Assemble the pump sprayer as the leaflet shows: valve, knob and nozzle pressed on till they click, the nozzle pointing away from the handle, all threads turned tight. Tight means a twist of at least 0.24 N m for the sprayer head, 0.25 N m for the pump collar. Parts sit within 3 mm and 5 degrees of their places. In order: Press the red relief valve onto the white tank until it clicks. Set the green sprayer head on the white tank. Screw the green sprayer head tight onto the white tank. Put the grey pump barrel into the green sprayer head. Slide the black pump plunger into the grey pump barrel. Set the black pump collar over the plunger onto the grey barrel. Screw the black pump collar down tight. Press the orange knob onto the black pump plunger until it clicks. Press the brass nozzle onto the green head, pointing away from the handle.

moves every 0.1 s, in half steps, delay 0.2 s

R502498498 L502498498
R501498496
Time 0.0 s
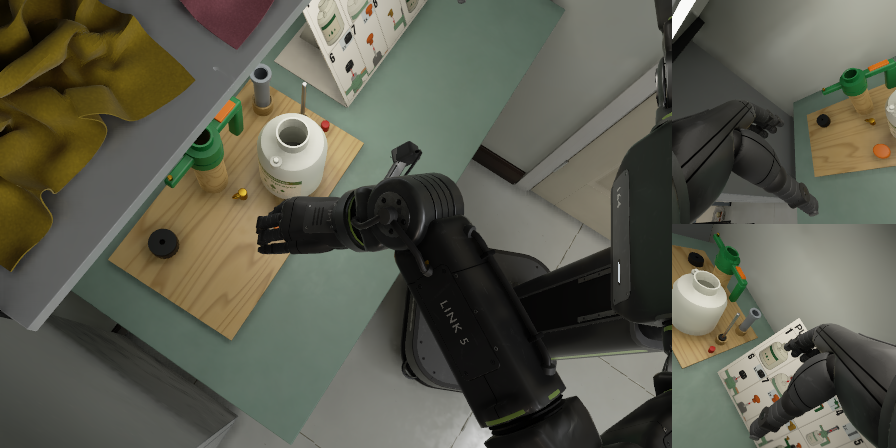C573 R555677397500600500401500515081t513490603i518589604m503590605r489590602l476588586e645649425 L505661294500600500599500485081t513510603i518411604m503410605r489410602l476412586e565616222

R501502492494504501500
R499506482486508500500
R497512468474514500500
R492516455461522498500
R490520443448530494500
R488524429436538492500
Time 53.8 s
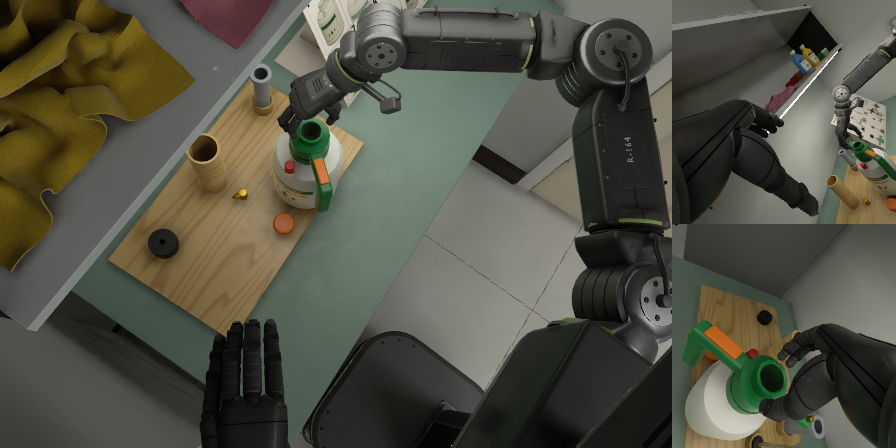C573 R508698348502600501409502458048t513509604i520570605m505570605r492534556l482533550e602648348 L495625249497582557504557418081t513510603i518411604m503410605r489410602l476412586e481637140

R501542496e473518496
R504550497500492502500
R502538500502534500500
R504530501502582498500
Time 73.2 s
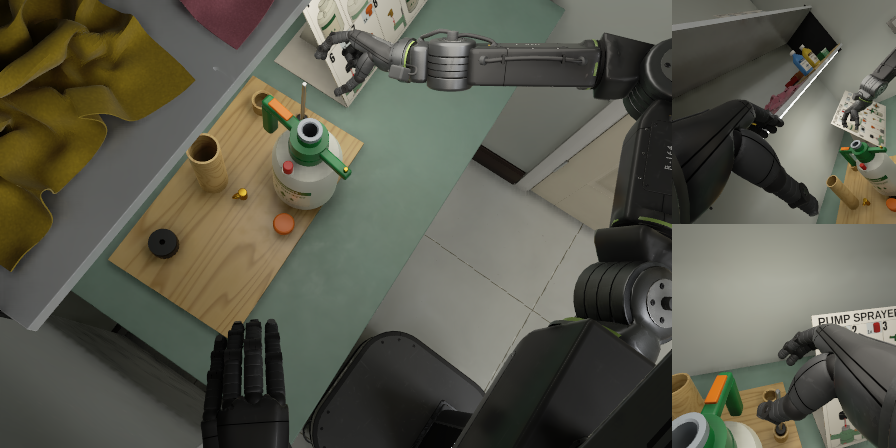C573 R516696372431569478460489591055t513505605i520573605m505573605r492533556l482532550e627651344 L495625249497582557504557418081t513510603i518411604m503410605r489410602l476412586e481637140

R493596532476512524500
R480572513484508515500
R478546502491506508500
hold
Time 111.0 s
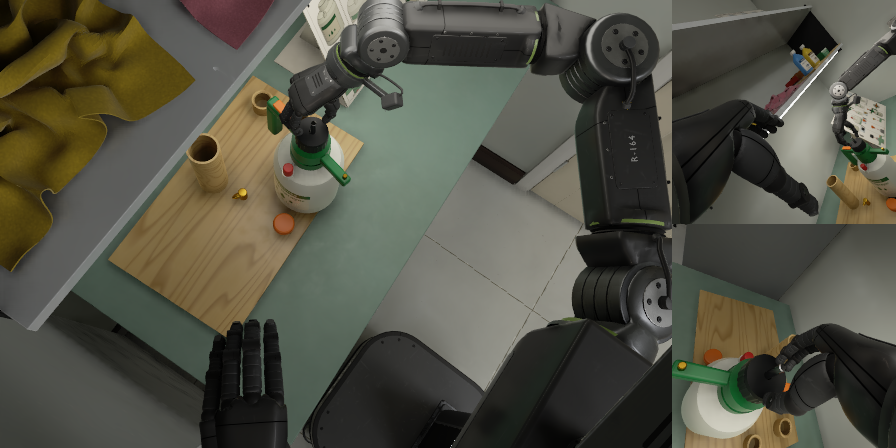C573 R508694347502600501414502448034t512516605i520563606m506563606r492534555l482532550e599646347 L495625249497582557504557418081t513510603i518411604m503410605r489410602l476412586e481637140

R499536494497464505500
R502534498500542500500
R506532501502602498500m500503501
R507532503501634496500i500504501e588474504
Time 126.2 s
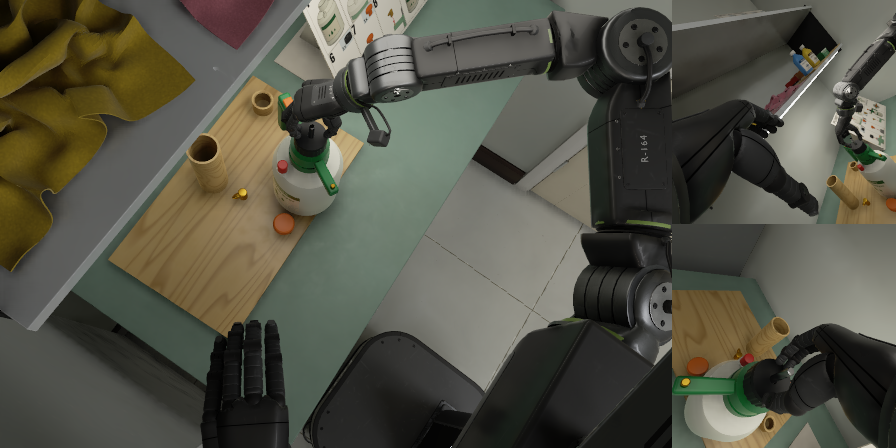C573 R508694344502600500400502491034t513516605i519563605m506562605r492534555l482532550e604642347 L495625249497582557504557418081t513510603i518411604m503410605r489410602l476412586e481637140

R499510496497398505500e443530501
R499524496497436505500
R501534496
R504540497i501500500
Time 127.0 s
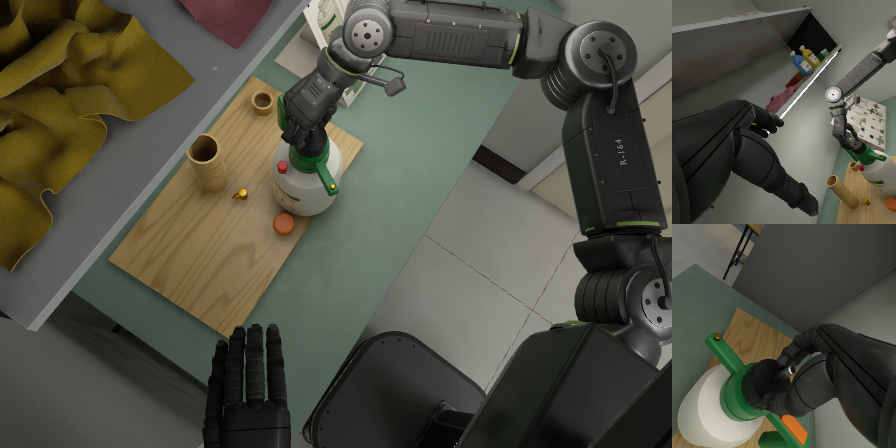C573 R507695343497600499423497436034t511515604i518562604m505561604r492534555l482532550e596648347 L496625248497582557504557418081t513510603i518411604m503410605r489410602l476412586e481637140

R505540503499546496500i502503502m499503502
R503540504499548496500t507503501
R503538504499538496500t509503501i501505502m499503502
Rt511503501
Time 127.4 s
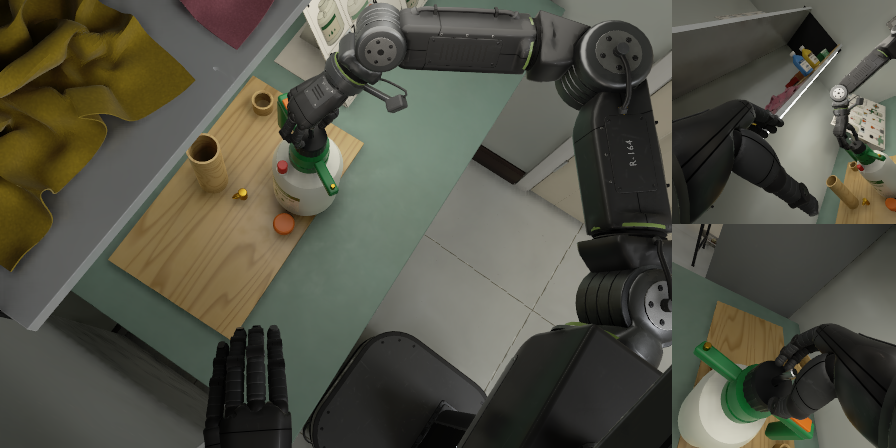C573 R507695343497600499411497455033t506515604i520559604m506562604r492534555l482532550e600648348 L496625248497582557504558418081t513510603i518411604m503410605r489410602l476412586e481637140

Rt512502501i500507502m499502502
Rt514502501i500508502
Rt515502500m499501502
Rt516502500i500509502m499501502
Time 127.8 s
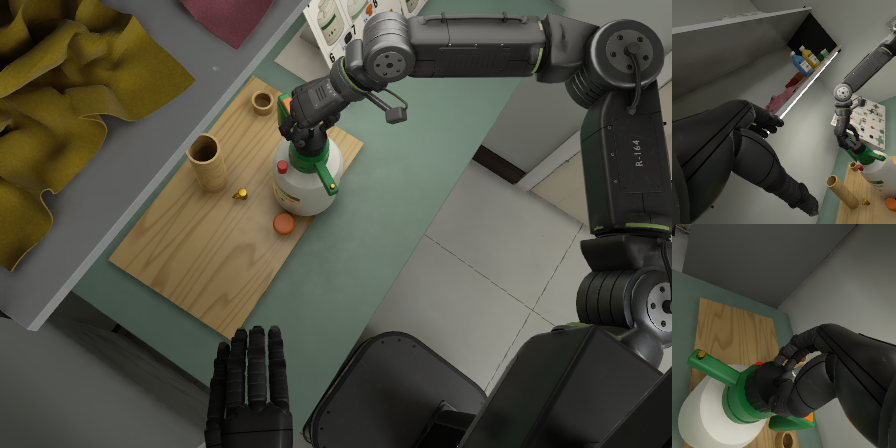C573 R508695342496600499406496466032t506517604i521559605m506564605r492534555l482532550e603647347 L496625248497582557504558418081t513510603i518411604m503410605r489410602l476412586e481637140

R501540506501502494500t516501500i499510502
R501534506501492494500
R499526506501476492500t513501500i499511501m499500502e482502499
R499518506501464494500t509501501i498511501m499499502
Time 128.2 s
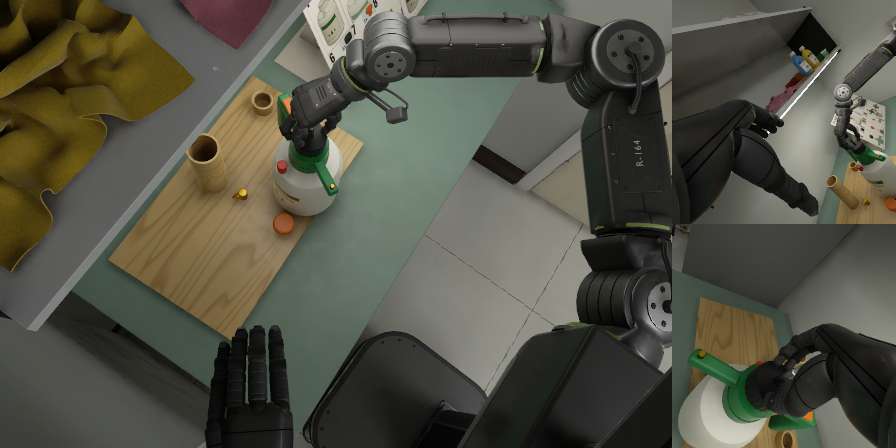C573 R508695342496600499406496466033t513517604i521560605m505564605r492534555l482532550e603647347 L496625248497582557504558418081t513510603i518411604m503410605r489410602l476412586e481637140

R499508506501456494500t506500501
R499498504501464496500t502500501i499510501m500499502
R500490502t499499501i500499500
R504488501t496499500i501493499
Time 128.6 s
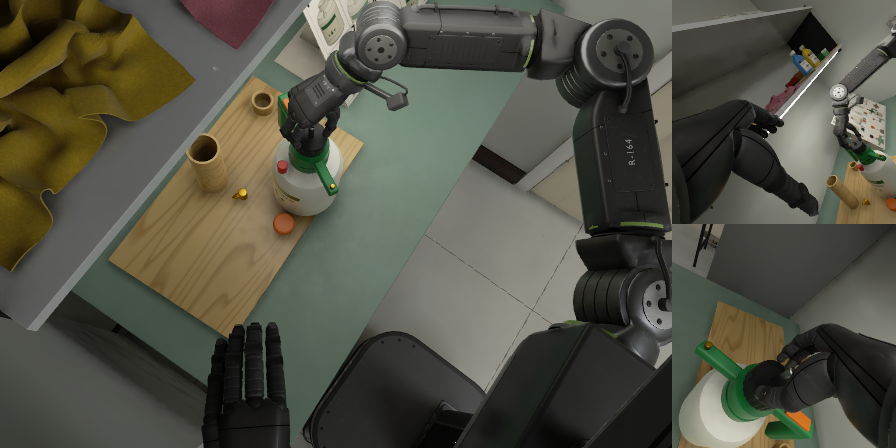C573 R507695343498600499416498447036t524517605i519570606m504562606r492534555l482532550e599647347 L495625249497582557504557418081t513510603i518411604m503410605r489410602l476412586e481638141

R506488499t493499500i501493499m501502501
Rt492499499m501501499
Rt493500499m501500498
Ri500499500
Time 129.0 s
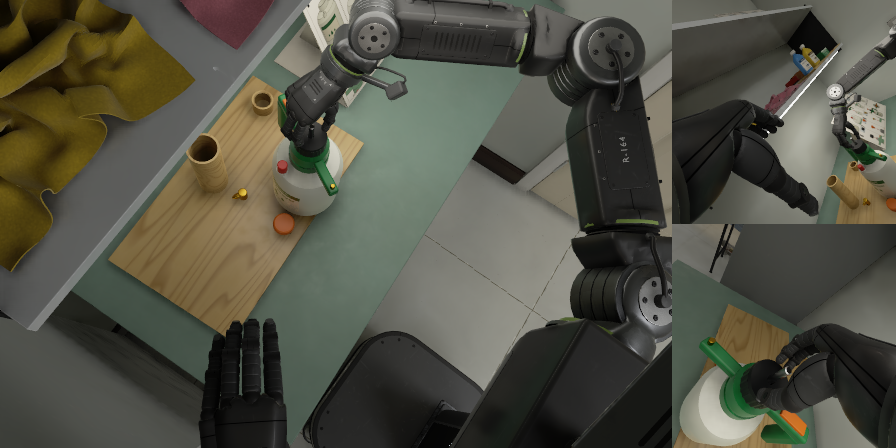C573 R508694344499600499418498443035t518516605i520564605m505563607r492534555l482532550e599647347 L495625249497582557504557418081t513510603i518411604m503410605r489410602l476412586e481638140

Rt498500500
Rt499498500i500502500m500502500
Rt500492500i500507500m500507500
R502500498t500487500i500513500m500513500
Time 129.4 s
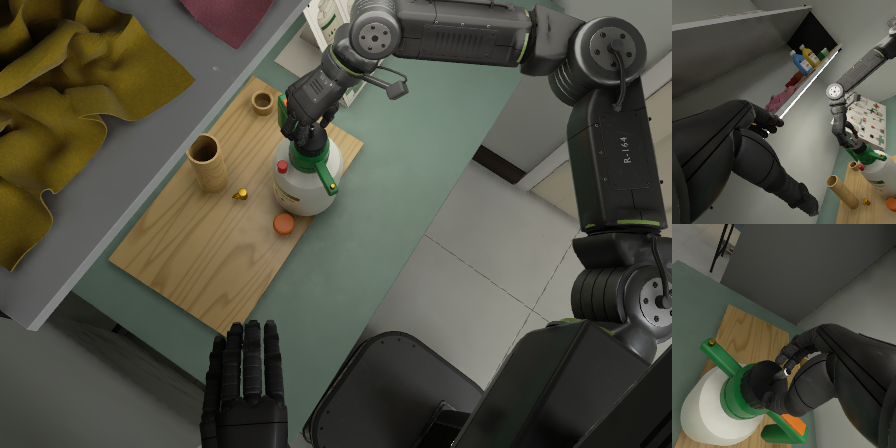C573 R508693344499600499418499443034t513516604i520563605m506563605r492534555l482532550e599647347 L495625249497582557504557418081t513510603i518411604m503410605r489410602l476412586e481638140

Rt500485500i500514500m500514500
hold
hold
hold
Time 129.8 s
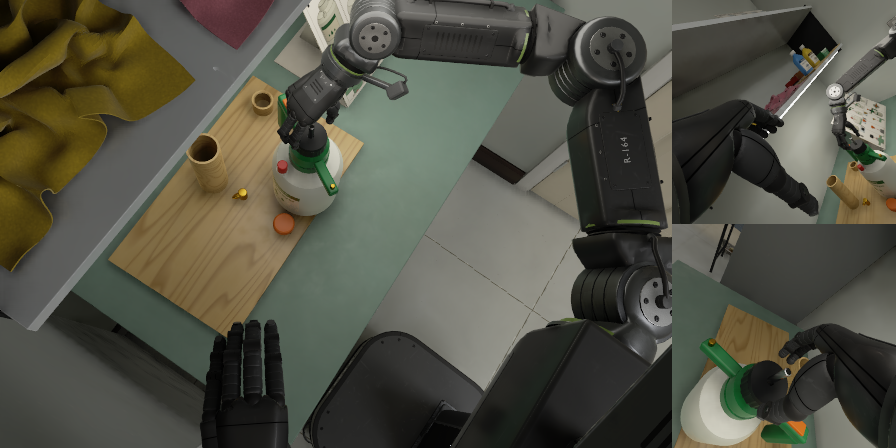C573 R508693344499600499418499443062t513502605i520577606m506577605r492534555l482532550e599647347 L495625249497582557504557418081t513510603i518411604m503410605r489410602l476412586e481638140

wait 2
R502502498500508500500
R502506498500520498500
R502512498502534498500
R502518498502546498500
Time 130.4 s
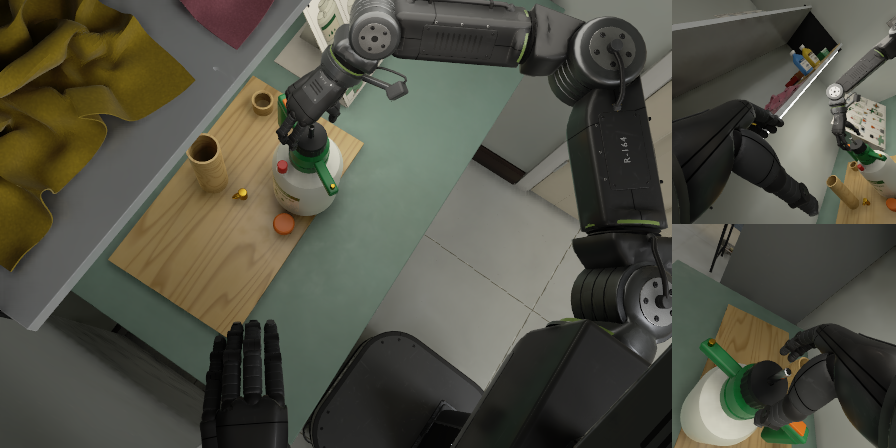C573 R508693343499600499417499444068t513499604i520579605m506579605r492534555l482532550e599647347 L495625249497582557504557418081t513510603i518411604m503410605r489410602l476412586e481638140

R502528498502540500500
R502534498e506500501
R502530498
hold
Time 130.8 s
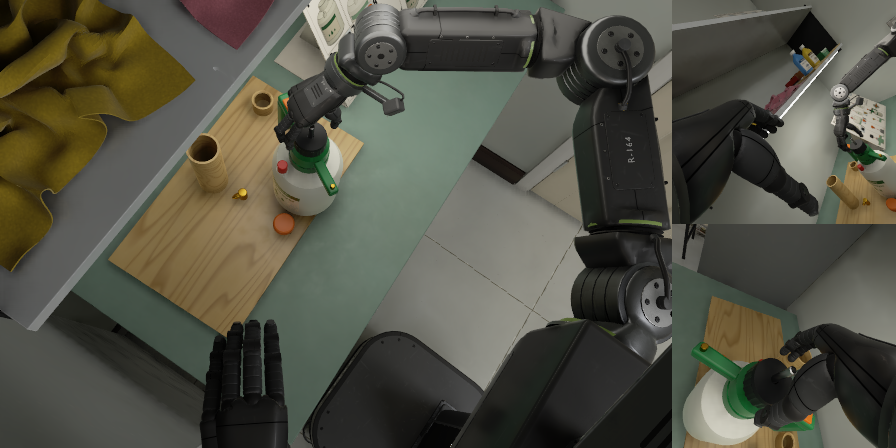C573 R508696343500600500408500462068t513499604i520579605m506579605r492534555l482532550e602646347 L495625249497582557504557418081t513510603i518411604m503410605r489410602l476412586e481638140

hold
hold
hold
Rt500503500i500499500m500498500
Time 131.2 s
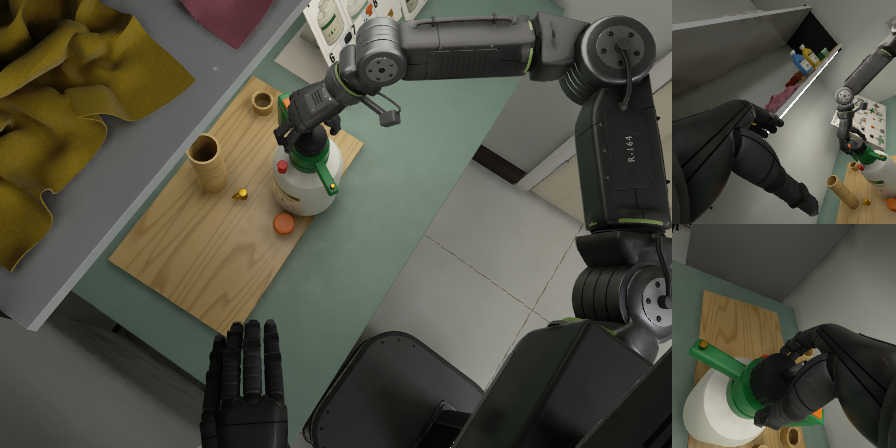C573 R508700343500600500406500466068t513499604i520579605m506579605r492534555l482532550e602646347 L495625249497582557504557418081t513510603i518411604m503410605r489410602l476412586e481637140

Rt500506500i500496500m500495500
Rt500506500i500496500
Rt500506500i500496500m500495500
Rt500506500i500496500m500495500
Rt500505500i500496500m500495500
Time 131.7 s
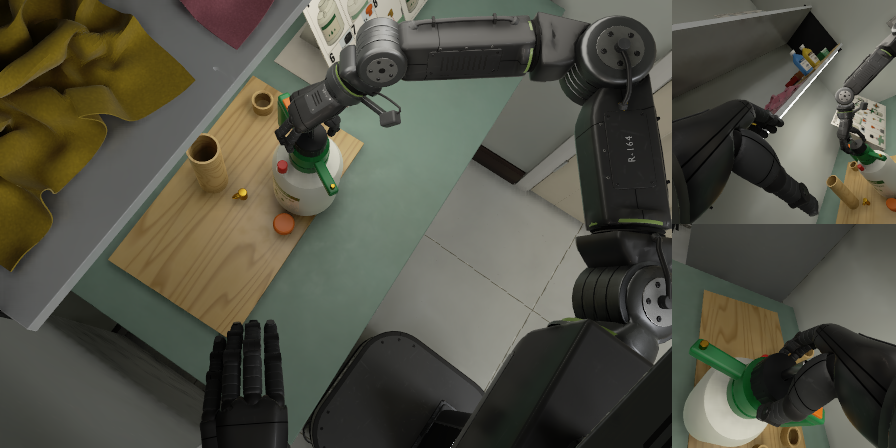C573 R508700343500600500406500466058t513504604i520575605m506575605r492534555l482532550e602646347 L495625249497582557504557418081t513510603i518411604m503410605r489410602l476412586e481637140

Rt500505500i500496500m500495500
Rt500499500i500495500m500495500
Rt500499500i500495500m499500500
Rt500503500i500499500m500498499
Rt501518498i499495499m500493498r500500499l500501499
Rt502530495i499489499m500487497r500500497l501500498
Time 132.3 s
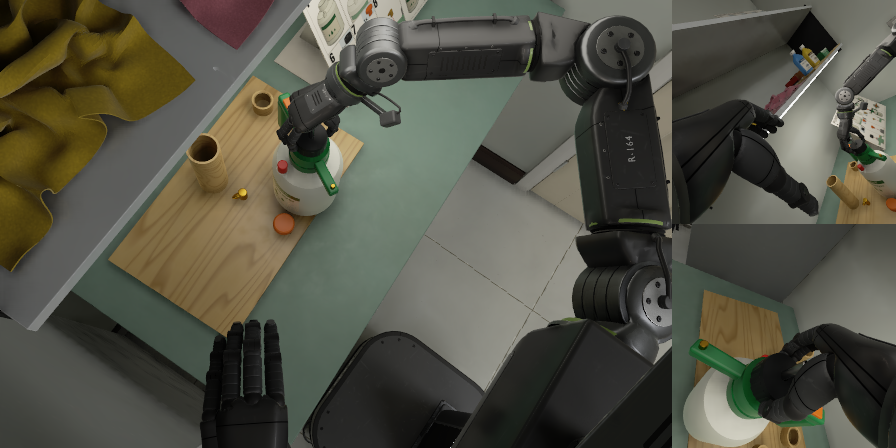C573 R507700343500600500406500466050t513507604i520569605m505569605r492534555l482532550e602646347 L495625249497582557504557418081t513510603i518411604m503410605r489410602l476412586e481637140

Rt503535492i499484498m499484496l501500498
R502492500t503533492l501500498
R500484500t503534491i498482497m500482495r500500498l500500498
R499482504500494500500r500500498l500500498
R498484512500484500500r500500498l500500498
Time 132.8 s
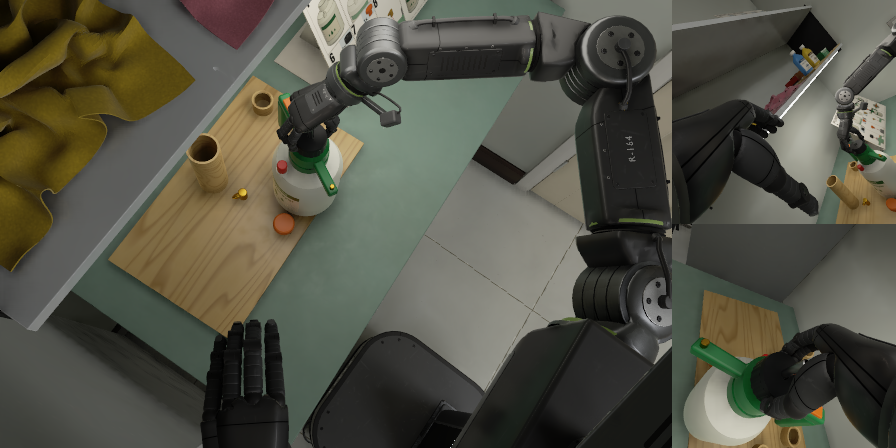C573 R508700343500600500406500466046t513510605i520569605m505569605r492534553l483533548e602646347 L495625249497582557504557418081t513510603i518411604m503410605r489410602l476412586e481637140

R496490525500472500500
R494492536500462500500r500500498l500501498
R492494538500458500500
R494496536500460500500
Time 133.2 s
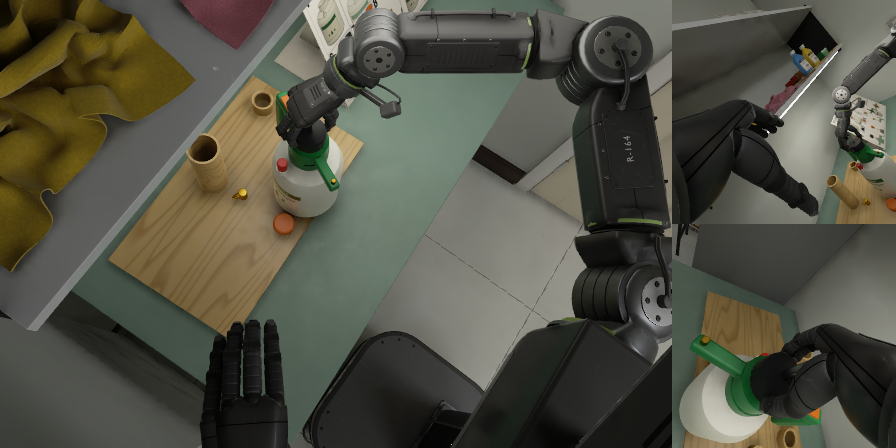C573 R507698346500600500409500458046t513510605i520569605m505568605r492534550l482533545e599647347 L495625249497582557504557418081t513510603i518411604m503410605r489410602l476412586e481637140

R496504525500470502500r499501499l500501499
R498510514
R501510504
R502506500502498500500r500501499l500501499
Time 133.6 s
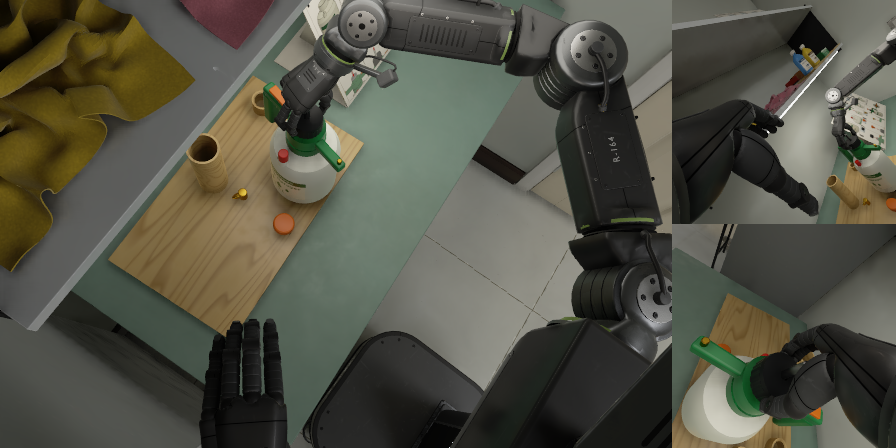C573 R506698351501600500419500441046t513510605i520569605m505568605r492534549l482534544e594650347 L495626249497582557504557418081t513510603i518411604m503410605r489410602l476412586e481637140

hold
hold
hold
hold
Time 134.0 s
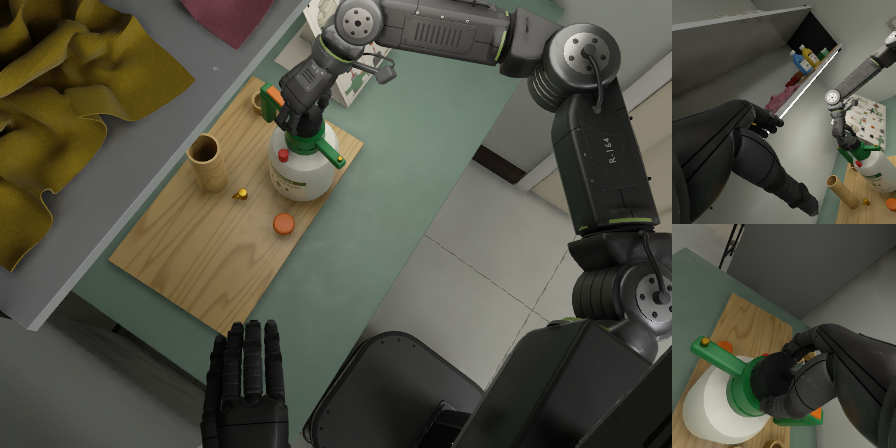C573 R506700352500600500421500439046t513510605i520569605m505568605r492535548l482535543e593651347 L495625249497582557504557418081t513510603i518411604m503410605r489410602l476412586e481637140

R502502498t502529493i499485498m500485497r500501499
R502500498t501513498i499494499m500494499r500501500
Rt500499500i500501500m500501500r500499500
Rt500499500r500499500
Rt500499500i500502500m500501500
Rt500499500i500502500m500502500
Rt500496500i500504500m500504500r500500501
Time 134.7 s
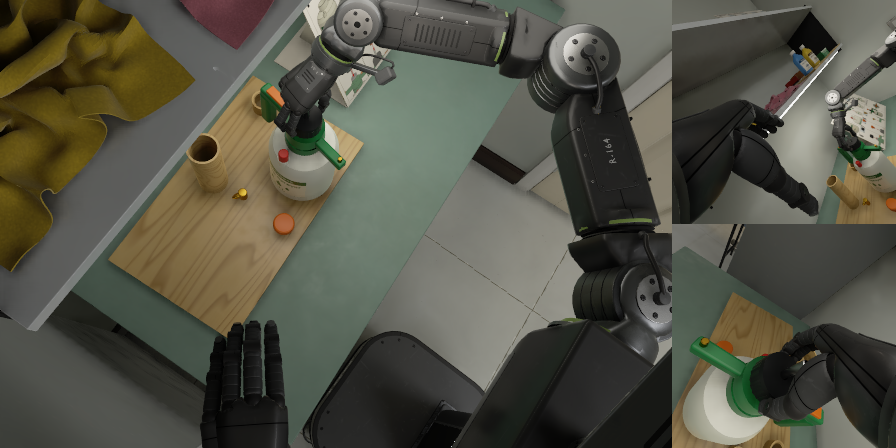C573 R506700352500600500421501439050t513508605i520570605m505570605r492535547l482535543e593651347 L495625249497582557504557418081t513510603i518411604m503410605r489410602l476412586e481637140

Rt500491500i499510500m500510500r500498502l500499501
Rt500491500r500499505l500498504
Rt499495500i500504500m500505500r500500504l501497504
Rr500500503l501499505
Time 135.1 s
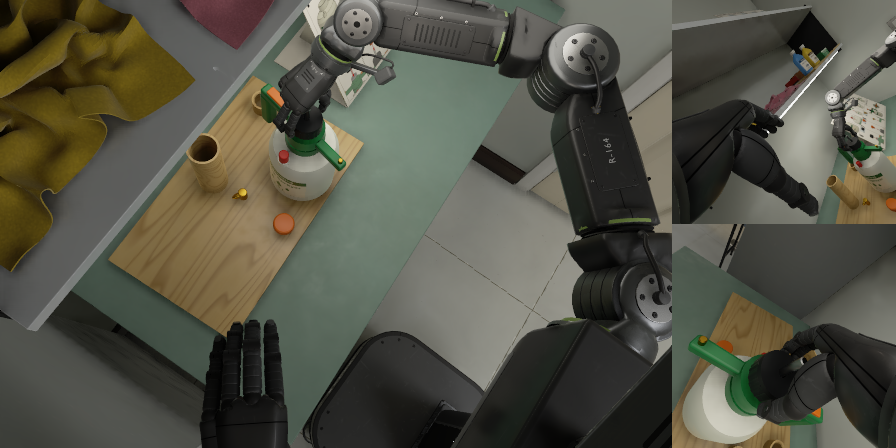C573 R505700352500600500421501439059t513504605i520576605m505575605r492534548l482535543e593651347 L495625249497582557504557418081t513510603i518411604m503410605r489410602l476412586e481637140

Rr500500504
R502496500i500499500r500501503
R502484500r500500502l500500502e496488499
R502466500e496484499
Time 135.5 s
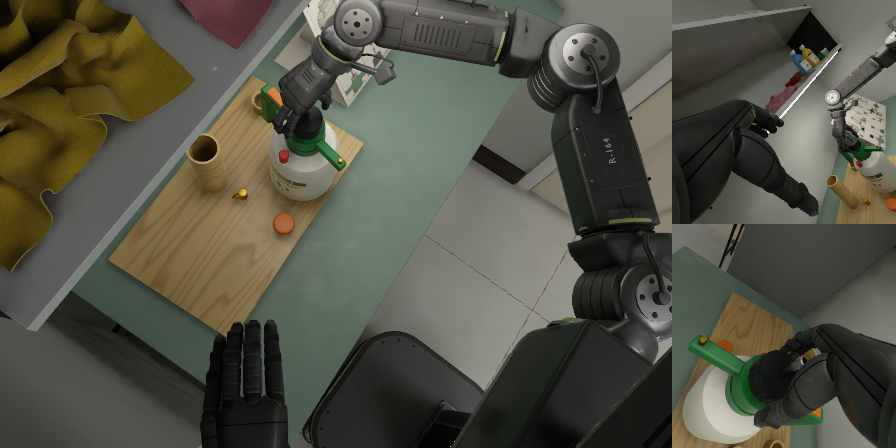C573 R506700352500600500421501439069t512498605i520580605m505580605r492534553l482533548e593651347 L495625249497582557504557418081t513510603i518411604m503410605r489410602l476412586e481637140

R504448497e496476499
R503436495e500476498
R507444481498508502500e512476500
R510462460497518505500e533480501
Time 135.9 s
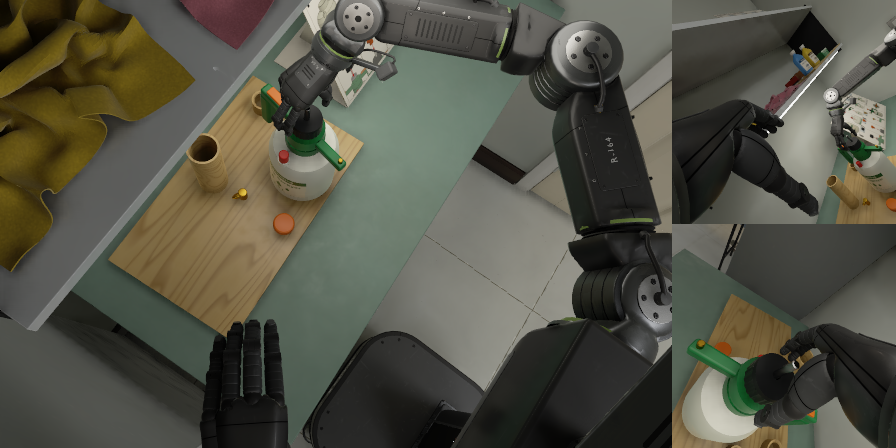C573 R506696352500600500421500439069t512499605i520579605m505580605r492534555l482533550e593649347 L495625249497582557504557418081t513510603i518411604m503410605r489410602l476412586e481637140

R514490429495534507500
R516510402493546509500
R511530385492554512500
R504544380490558512500
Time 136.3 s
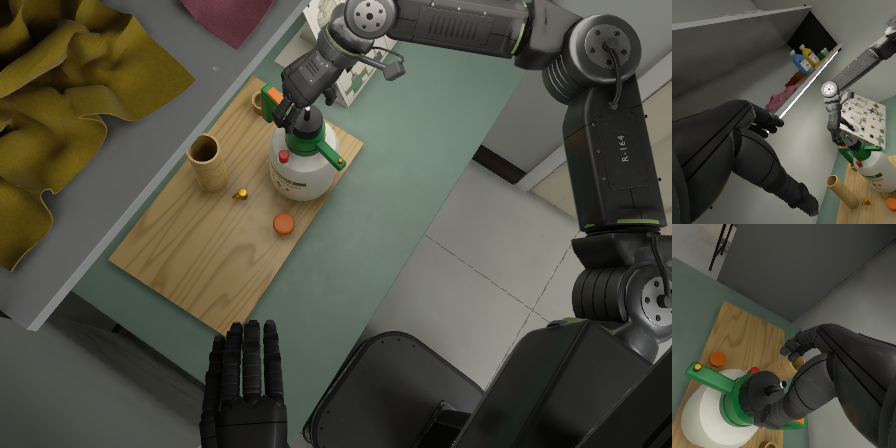C573 R506690347499600500416499445069t512499605i520579605m505580605r492534555l482533550e598645347 L495626249497582557504557418081t513510603i518411604m503410605r489410602l476412586e481637140

R490560392489556508500
R477572409491554506500e467484497
R464590433494552499500
R458608452497554494500
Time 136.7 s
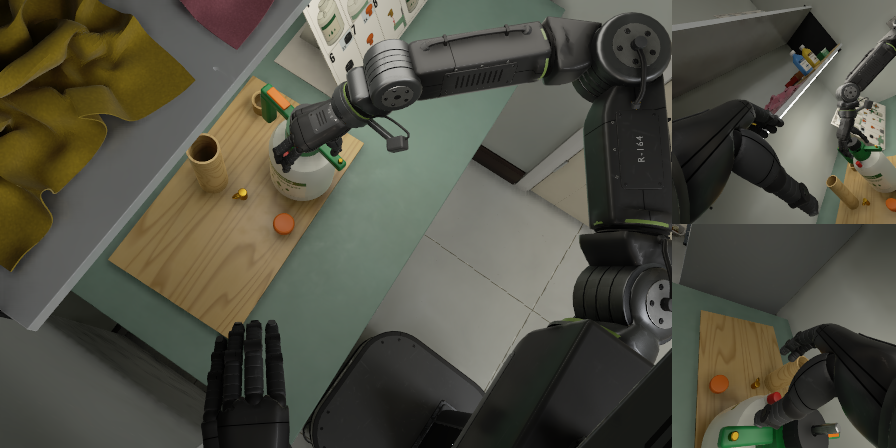C573 R507696330493600498404493473069t512499605i520579605m505580605r492534555l482533550e605644347 L495625249497582557504557418081t513510603i518411604m503410605r489410602l476412586e481637140

R459628472500554490500
R464642490502554489500
R474650500505544491500
R482648503505534493500e435588488
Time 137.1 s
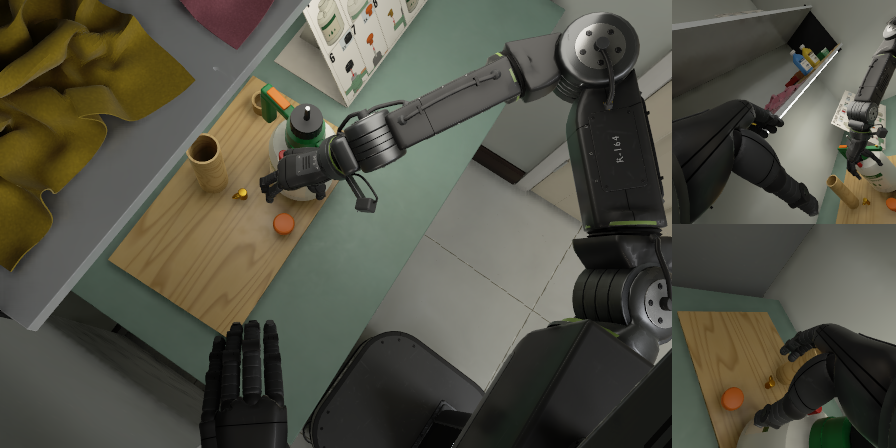C573 R501712321495600497400495501069t512499605i520579605m505580605r492534555l482533550e594645347 L495625249497582557504557418081t513510603i518411604m503410605r489410602l476412586e481637140

R492628503e456576489
R498600502e472560490
R502562502502506500500e487540494
R502532502
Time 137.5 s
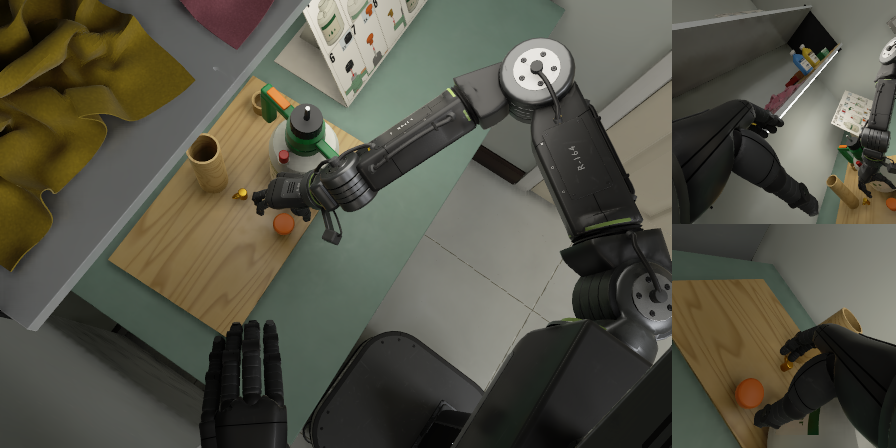C573 R497734321500600499402500521069t512499605i520579605m505580605r492534555l482533550e582658345 L495626249497582557504557418081t513510603i518411604m503410605r489410602l476412586e481637140

hold
hold
R502500500
hold
